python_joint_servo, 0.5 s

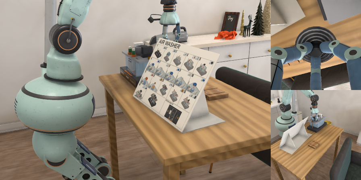R joints -6 15 99 -2 58 -32, 465 45 227, 0 -1 -100, 78 63 -1, 14, tips 0 -15 146, 14 8 146, -13 7 146. Torso joints 259. Base. Camera -118 -1255 496, 28 90 -34, 95 -31 -4
arm.servo_j([-0.103, 0.262, 1.724, -0.030, 1.005, -0.560])
arm.gripper.move(0.014)
arm.move_thumb(0.000, -0.015, 0.146)
arm.move_index(0.014, 0.008, 0.146)
arm.move_middle(-0.013, 0.007, 0.146)
torso.move(0.259)
base.move(0.000, 0.000, 0.000)

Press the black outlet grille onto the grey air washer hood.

arm.servo_j([-0.355, 0.166, 1.762, -0.062, 1.080, -0.298])
arm.gripper.move(0.000)
arm.move_thumb(0.000, -0.001, 0.139)
arm.move_index(-0.004, -0.002, 0.135)
arm.move_middle(0.005, -0.004, 0.134)
